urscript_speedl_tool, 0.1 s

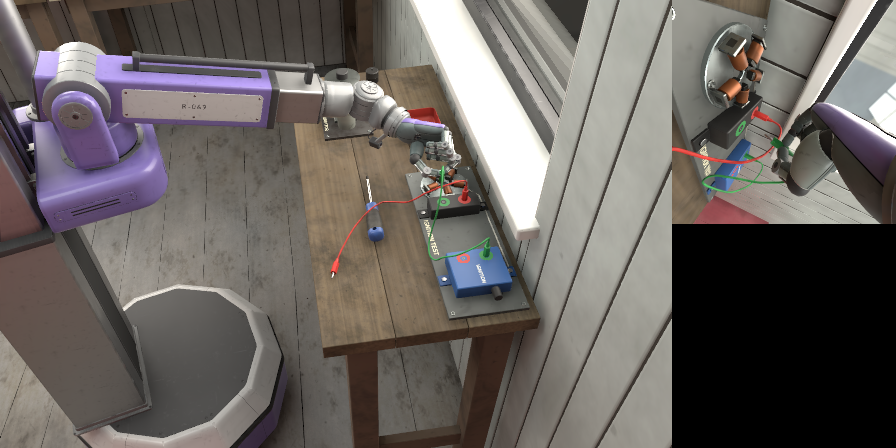R 167 842 928, 21 33 -92, 98 0 22, 0, tips 19 38 105, 19 55 104, 7 32 70, -7 29 64, -17 31 57. Camera 950, -4 72 69, 100 6 0

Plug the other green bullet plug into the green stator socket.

speedl(in_tool([0.049, 0.010, 0.040, 0.01, -0.18, 0.05]), a=5)
rq_move(255)
set_thumb([0.000, 0.000, 0.000])
set_index([0.000, 0.000, 0.000])
set_middle([0.000, 0.000, 0.000])
set_ring([0.000, 0.000, 0.000])
set_little([0.000, 0.000, 0.000])
